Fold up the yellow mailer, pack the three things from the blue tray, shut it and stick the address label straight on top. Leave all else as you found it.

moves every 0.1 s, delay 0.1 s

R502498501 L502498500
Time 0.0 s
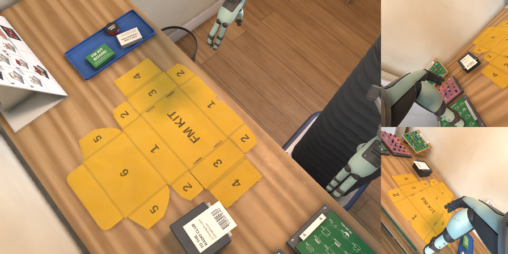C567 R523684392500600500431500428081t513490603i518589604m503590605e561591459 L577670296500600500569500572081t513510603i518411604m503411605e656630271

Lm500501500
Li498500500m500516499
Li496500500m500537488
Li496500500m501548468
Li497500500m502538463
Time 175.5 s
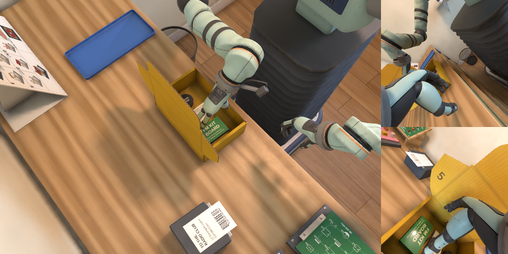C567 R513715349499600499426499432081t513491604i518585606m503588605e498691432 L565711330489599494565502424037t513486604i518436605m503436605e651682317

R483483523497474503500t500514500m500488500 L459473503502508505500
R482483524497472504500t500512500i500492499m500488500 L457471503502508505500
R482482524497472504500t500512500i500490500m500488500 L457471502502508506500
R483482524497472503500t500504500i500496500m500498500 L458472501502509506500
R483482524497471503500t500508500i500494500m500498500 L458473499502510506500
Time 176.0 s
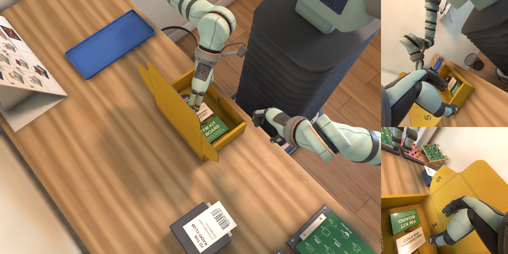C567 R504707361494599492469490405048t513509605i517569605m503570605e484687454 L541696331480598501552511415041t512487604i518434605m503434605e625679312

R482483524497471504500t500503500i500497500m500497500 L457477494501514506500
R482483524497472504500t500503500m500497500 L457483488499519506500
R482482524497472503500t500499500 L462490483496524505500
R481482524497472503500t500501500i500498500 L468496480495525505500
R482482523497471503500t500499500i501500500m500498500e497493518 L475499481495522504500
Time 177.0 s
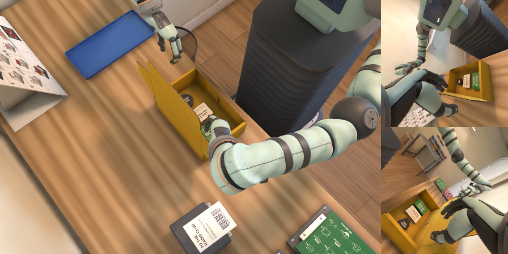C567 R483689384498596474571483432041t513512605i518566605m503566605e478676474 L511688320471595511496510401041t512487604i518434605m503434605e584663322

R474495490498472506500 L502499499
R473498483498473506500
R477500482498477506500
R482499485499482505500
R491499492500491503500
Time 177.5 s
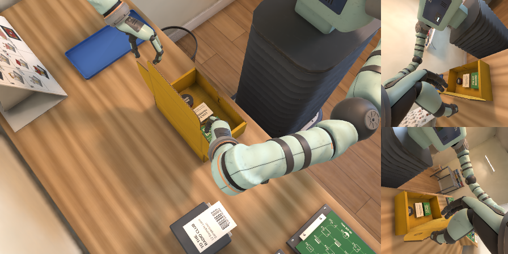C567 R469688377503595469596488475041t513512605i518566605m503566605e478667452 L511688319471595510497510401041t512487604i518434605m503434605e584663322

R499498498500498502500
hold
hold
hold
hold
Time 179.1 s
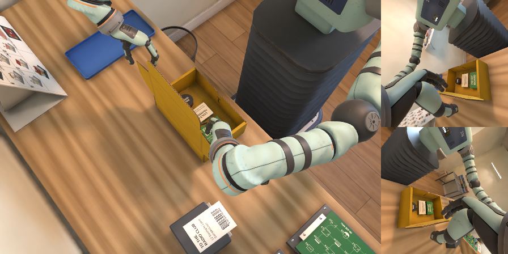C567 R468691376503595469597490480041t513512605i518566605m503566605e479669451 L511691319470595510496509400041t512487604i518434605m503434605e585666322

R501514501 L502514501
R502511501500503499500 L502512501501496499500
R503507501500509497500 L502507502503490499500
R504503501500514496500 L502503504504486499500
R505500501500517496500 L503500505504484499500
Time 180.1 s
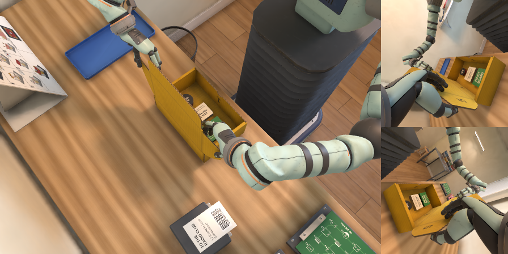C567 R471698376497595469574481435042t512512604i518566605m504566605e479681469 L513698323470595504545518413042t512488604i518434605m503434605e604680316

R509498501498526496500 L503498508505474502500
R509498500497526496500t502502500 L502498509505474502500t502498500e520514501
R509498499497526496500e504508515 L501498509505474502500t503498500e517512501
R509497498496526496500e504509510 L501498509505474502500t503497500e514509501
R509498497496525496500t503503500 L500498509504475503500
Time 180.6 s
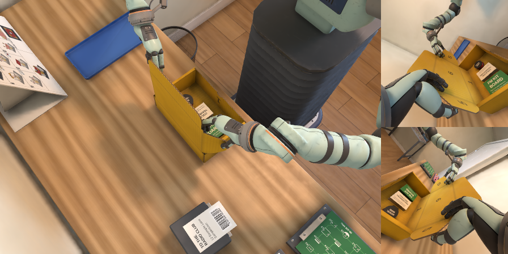C567 R475697376488594469532474409042t511512604i518566605m504565605e481685479 L514697327467594496581526447042t511488604i518434605m504435605e615686316

R509498497496524497500 L499498509504476504500
R509498496496523497500m499501500 L498498509504477504500t503498500
R508498494496521497500t503502500 L496498509504480503500
R508498493496517498500m500502500 L495498509503484503500t504498501
R508498492498511498500m500502500 L494499510502488502500m500498501
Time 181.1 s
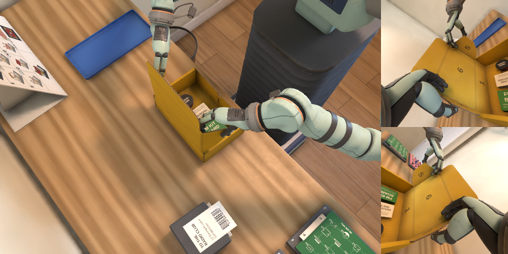C567 R479697374481593468491466406040t512513604i518566605m503565605e483690477 L513697331464593489593534486040t512487604i518434605m503435605e616691318

R507499490499506499500t503502500 L492499510502493501500
R507499489 L491499509t503499500
R506499488500501500500t504502500 L490499508
R505499488 L490499507
R504499490t503501500m500501500 L491499507m500498500
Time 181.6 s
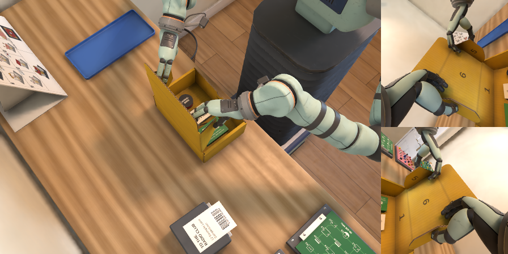C567 R483697368480593468482464408040t513513604i518566605m503566605e484692470 L508697336464592488593536495040t513487605i518434605m503434606e609693321

R502499496 L497499504m500499499
R499499506 L506499498m500500499
R497499513 L512499494t502499499
R495498516500499500500t501501500 L514498491499501500500t501499499
R493499515501494501500t500501500m500499500 L513499490498506499500
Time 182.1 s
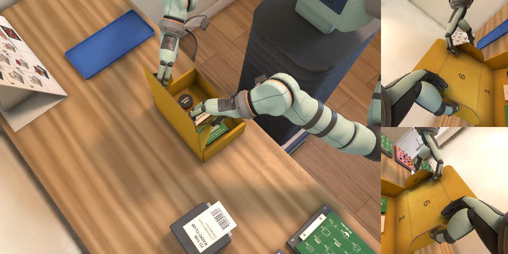C567 R482697369479593468483464408041t515513604i518566605m503567605e484692473 L509697335464592487593536494041t515487605i518434605m503434605e613693320

R492500513503487503500 L511499489497513498500t499500500e513491492
R491500511505480504500e494486514 L509499488496519496500e509487492
R490499509505476503500t499500500 L506500488496524496500
R490490507503478501500 L504491489498522497500t499500500
R491476506501485499500t498499500 L504476490500515499500t499500500
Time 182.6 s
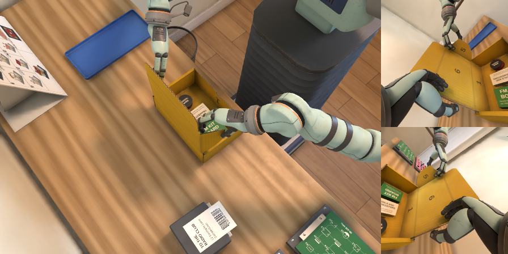C567 R477697375485594469515471406040t514514604i518566605m503566605e480683480 L514697328466594493588529463041t514487604i518434605m503434605e617685315

R491473507498495493500 L505473490507505500500
R489483509495506483500 L506483487518494501500
R487492511493513477500 L507491484524487502500
R486495510492515476500 L507495484526485502500
R486497509493516476500 L506497485526485501500
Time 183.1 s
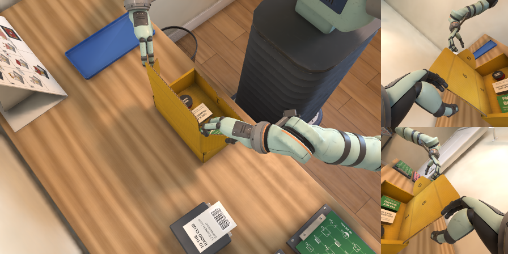C567 R471688379509591460502460408040t513513604i518566605m503566605e480682486 L516688322463591517588540476041t513487604i518434605m503434605e621683314

R487500509494515475500 L506500485525485500500
R489507506499513474500 L504507488525486495500
R493516502505510474500 L500516493524489489500
R496522498509508474500 L497522496523492485500
R497526497511507474500 L496526497523494483500
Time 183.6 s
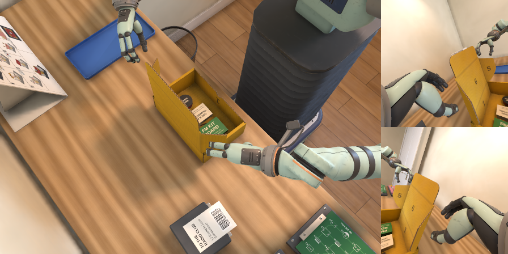C567 R466692382540579453460469414041t513513604i518566605m503566605e482684488 L517692316464579550593531518041t513487604i518434605m503434605e622685314

R498524497511506476500 L497524499521495484500
R499519498509504481500 L498519500517495487500
R501511499506503488500 L499511500511497492500
R502504500502501495500 L501504501
R501500501500500499500 L502500501500500499500
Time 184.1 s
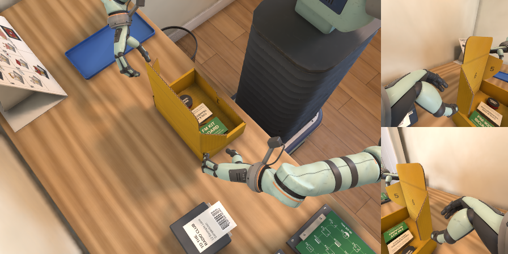C567 R465703380563567461447500415041t513513604i518566605m503566605e481685484 L516703316477567571595501530041t513487604i518434605m503434605e617685315

hold
R501498501
hold
L500498501
L500498501
R501498501
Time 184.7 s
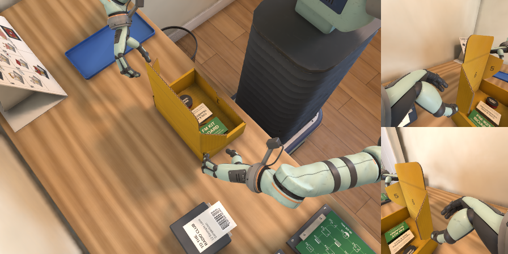C567 R465703381563567461447500415041t513513604i518566605m503566605e481685484 L516703316478567571595500530041t513487604i518434605m503434605e617685315

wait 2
R504498495499498499500t500497500i500503500m500503500 L496498506502501501500t500503500i499497500m500498500
R507498489498496497500 L492499511504503501500
R510499486497495494500 L490499514506505502500
R513500485496495492500m500501500 L488500516508505503500
R515500485496498492500 L489500517510501503500
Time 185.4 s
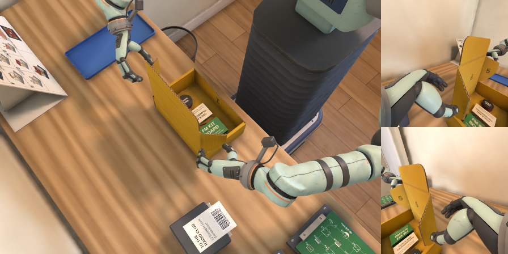C567 R469703376570561462453500412046t512510604i518568605m503569605e482687477 L512703321480561576597500525046t513490604i517432605m503432605e611687317

R515499487495504491500 L491499518511496503500
R516500490494512490500 L494500517511488504500
R515500493493519489500 L496500516512481504500
R512500496492523490500t501501500 L499500513512477505500
R510500498492522492500 L500499511510478506500t501499500
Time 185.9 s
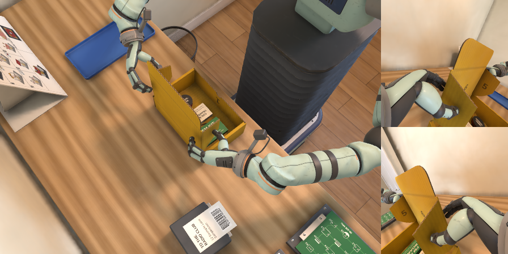C567 R476703369570543442436501423047t511509604i518569605m503569605e486695482 L507703330460542581590499544047t512491604i517431605m503432605e619696320

R507499499494513495500t502501500 L500498507506487504500
R503499499t502501500 L500499503t501499501
hold
Rt502501500 Lt502499501
R501498500t502501500
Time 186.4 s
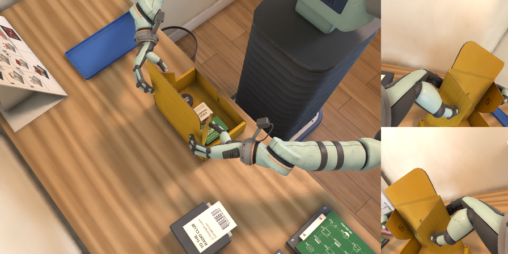C567 R478703368562534429425500434047t512510604i518569605m503569605e487696485 L506703331446534577582500558046t512490605i517431605m503432605e622697321

hold
Ri500499500m500499500 Lt500501500i500501501m500501501
R503499498500502500500t500500501i500495500m500495500 L499499503500498500500i500505500m500505500
R505499495500505500500 L496499506500495500500
R506498494500505501500i500495500m500495500 L495498507500495501500i500505500m500505500
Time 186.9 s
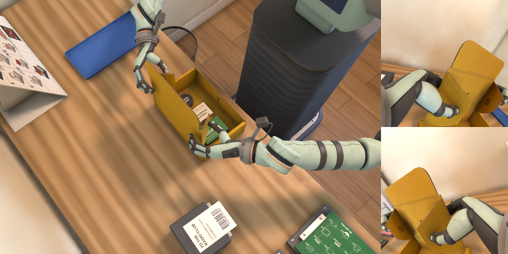C567 R478703367560534427423500437043t513510605i518565605m503565605e487696485 L505703332443534575580499561043t513491605i517435605m503435605e622697321

R505498493i500495500m500495500 L495498506t500501499i500505500m500505500
R503499494t500499499i500495500m500495500 L495499504m500505500
R501499495i500495500m500495500 L495499502t500501500i501505500m500505500
R500499496i500495500m500495500 L496499501i501505500m500505500
R499498497i500495500m500495500 L497498501i500504500m500505500
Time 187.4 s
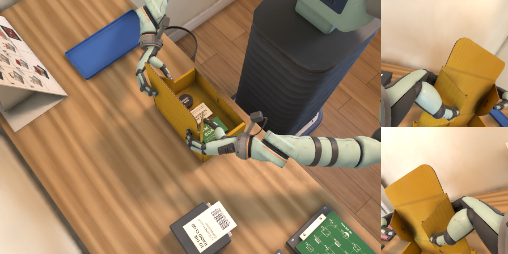C567 R479703363558535426421500438038t512508604i518558605m503558605e488697482 L502703334441534574578500562039t512493604i518441605m503442605e620697321

R499498498i500495500m500495500 L498498500i500505500m500505500
R500498498i500495500m500495500 L498499499i500505500m500501500
R500498499i500499500m500495500 Li500505500
R499499499t501511500i500495498m500498499 L499498499t501499500i500503500
Rt502525497i500488496m500496498 Lt501491500i500504499m500503499
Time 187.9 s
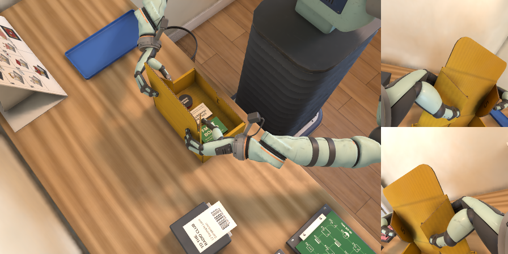C567 R478703362558535426421500438034t512507604i518554605m503553605e487697481 L501703333441534574578500562037t512494605i518446606m503444605e618697321

R500498499t503536492i499481492m501492496 L500498500t501490500m500504499
Rt503531491i499481492m501491496 Lt501489499i500505498m500505499
Rt502524492i499479491m500489497 Lt500489499i499507498m500505499
Ri499481491m500491497 Lt500489499i499509498m500506499
Rt501515495i499483493m500493499 L501499501t500490499i499509498m500506499
